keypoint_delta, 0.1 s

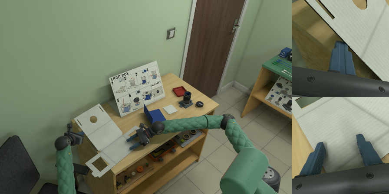R -44 1268 998, -84 46 -29, -33 0 94, 56. L -353 1219 1035, 29 50 81, 94 0 -34, 0. Base. Camera 1285, 3 65 76, 100 -5 0

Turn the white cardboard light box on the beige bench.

R499504500502504500502504500 L516459486510499494511499496 B500500500
